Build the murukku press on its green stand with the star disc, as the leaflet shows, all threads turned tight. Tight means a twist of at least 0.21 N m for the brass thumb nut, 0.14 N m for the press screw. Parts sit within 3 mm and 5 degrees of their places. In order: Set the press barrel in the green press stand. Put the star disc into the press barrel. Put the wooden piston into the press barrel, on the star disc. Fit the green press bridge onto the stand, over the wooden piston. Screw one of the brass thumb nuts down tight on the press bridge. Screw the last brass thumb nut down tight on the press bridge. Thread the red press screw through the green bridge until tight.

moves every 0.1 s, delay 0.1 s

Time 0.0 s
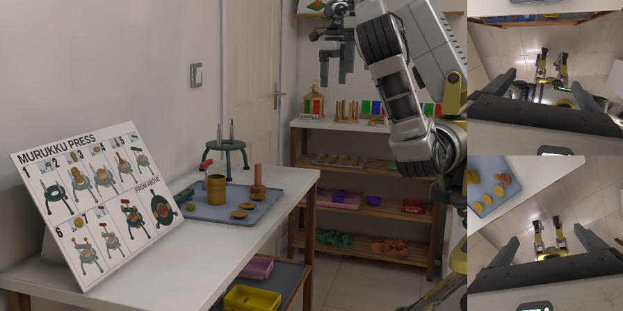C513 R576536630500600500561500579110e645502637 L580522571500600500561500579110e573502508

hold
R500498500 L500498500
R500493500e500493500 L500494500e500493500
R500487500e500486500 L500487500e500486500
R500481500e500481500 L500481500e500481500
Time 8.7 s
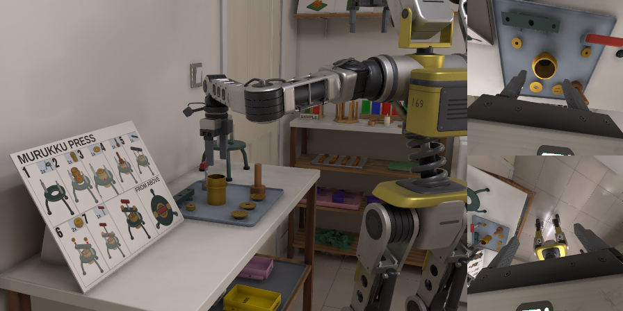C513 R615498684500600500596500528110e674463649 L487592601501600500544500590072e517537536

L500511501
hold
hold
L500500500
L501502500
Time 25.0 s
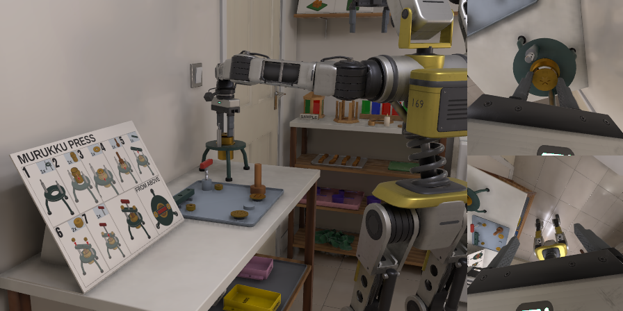C513 R615498684500600500596500528110e674464649 L494586686500600500442500581046e509524615

hold
hold
L500500500500500500511
hold
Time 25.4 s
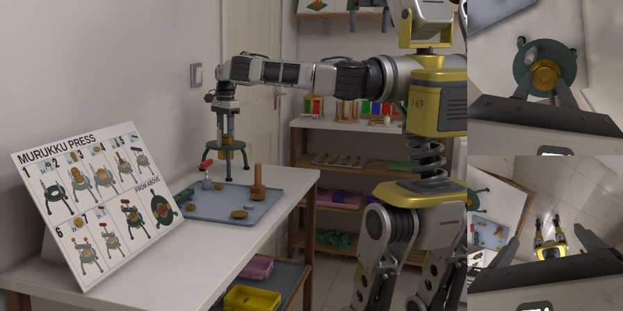C513 R615498684500600500596500528110e674464649 L494587686500600500442500581051e509524615

hold
hold
hold
hold
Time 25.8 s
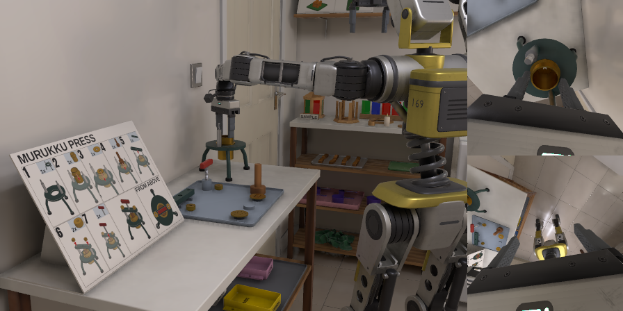C513 R615498684500600500596500528110e674464649 L494587686500600500442500581057e509524615

hold
L501488499500499500500
L502475495500498500500
L506469484500497500500
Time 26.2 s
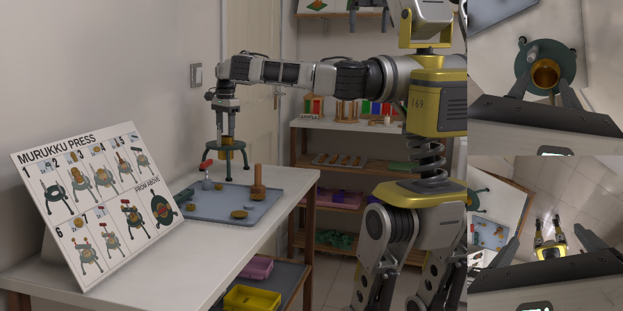C513 R615498685500600500596500528110e674464649 L494582685500600500441500581057e508522614

L512473470500496500500
L517487459500496500500e486492456
L519503453500496500482
L520513451499496499500
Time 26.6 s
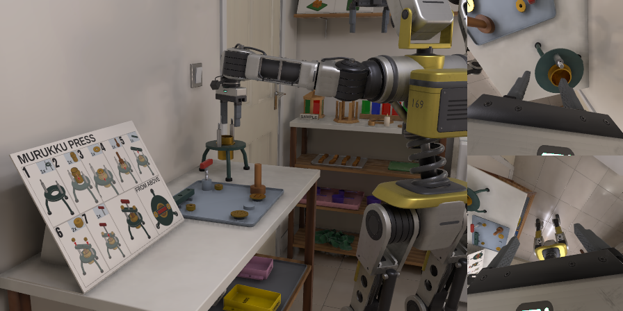C513 R615498684500600500596500528110e674464649 L501576669499600501436499577050e503519596

L520515450499496499500
L521516450499497499500
L521516450500497500500
L520516451500496500500
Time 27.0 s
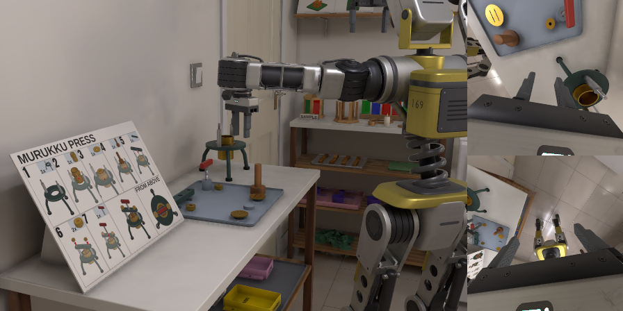C513 R615498684500600500596500528110e674464649 L510582648499600501433499574039e501526576

L520515451499496499500
L520514453499496499500
L518514458499496500500
L512516472500497500500
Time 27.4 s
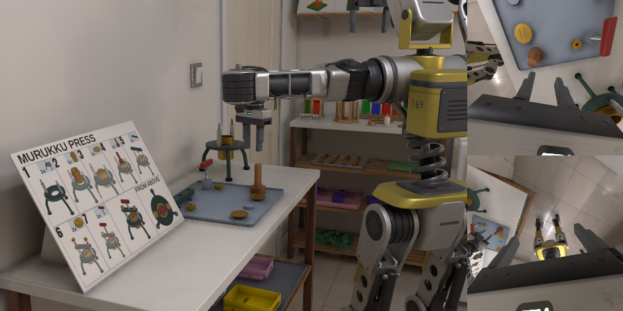C513 R615498684500600500596500528110e674464649 L518588628499600501428499570039e505531557

L506517486499498499500
L502511495499499499500
hold
hold
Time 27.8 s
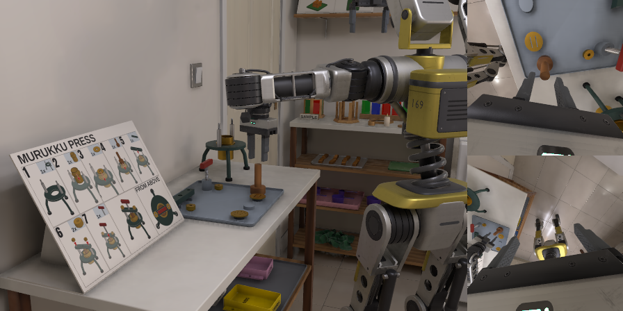C513 R615498684500600500596500528110e674464649 L519593624500600500427500568039e506532553

hold
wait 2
L499500501
L499501501
hold
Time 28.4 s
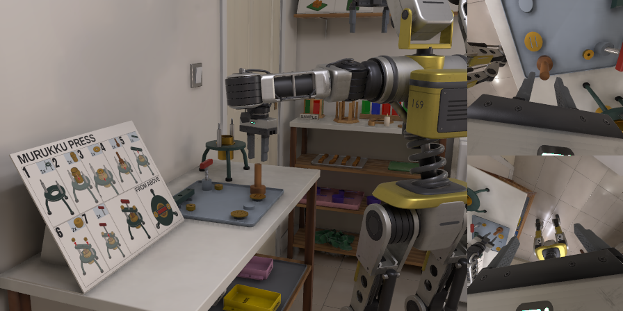C513 R615498684500600500596500528110e674464649 L519593624500600500427500568039e506532554

hold
hold
L501508500
L501515500
L501517499
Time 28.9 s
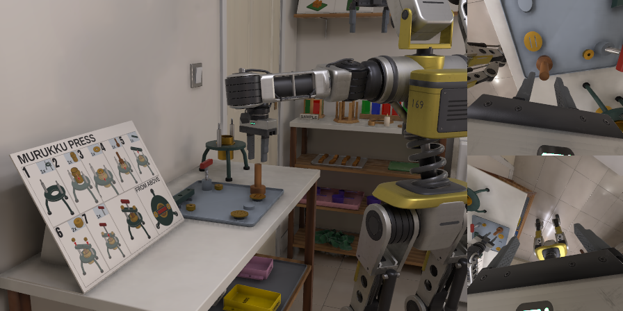C513 R615498684500600500596500528110e674464649 L519595624500600500427500568039e506532554

L500515500
L500509500
L500503500
hold
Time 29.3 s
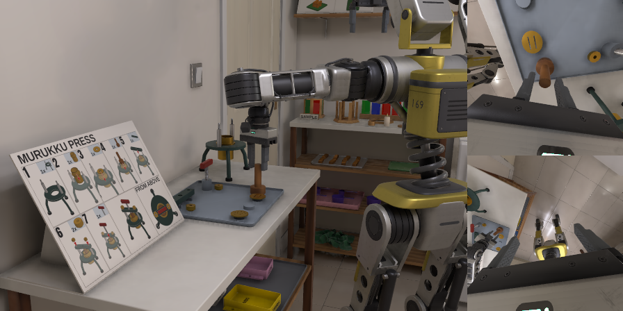C513 R615498684500600500596500528110e674464649 L519600624500600500427500568039e506531555

L500500500500500500460
hold
L500500500
hold
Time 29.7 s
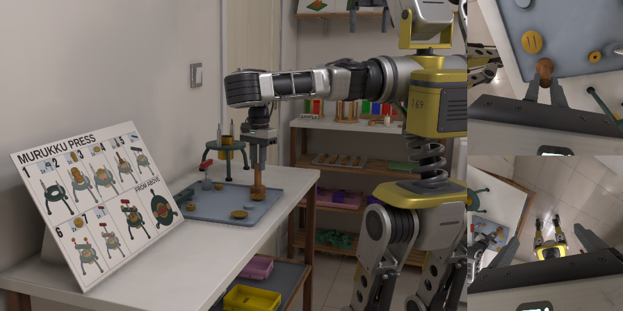C513 R615498684500600500596500528110e674464649 L520600624500600500427500568020e506531555

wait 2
L499489504500499500500
L496478509
L491470520500498500500
L488467530500497500500
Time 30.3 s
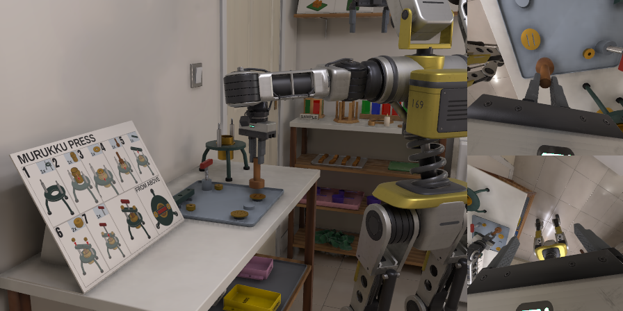C513 R615498684500600500596500528110e674464649 L518593629500600500426500567020e505531558

L486465536
L485465536500498500500e492487535
L485464536500497500500e495484535
L485464536500497500500e497483535
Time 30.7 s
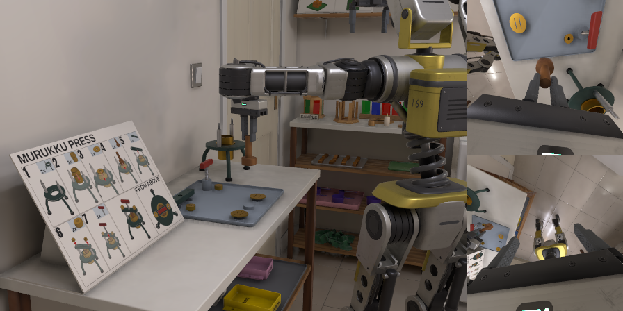C513 R615497684500600500596500528110e674463649 L511577644501600500423501564020e501525573

L485464537500498501500e499482536
L485464537500498501500e501483535
L485464536501497500500e504481536
L485465536501497500500
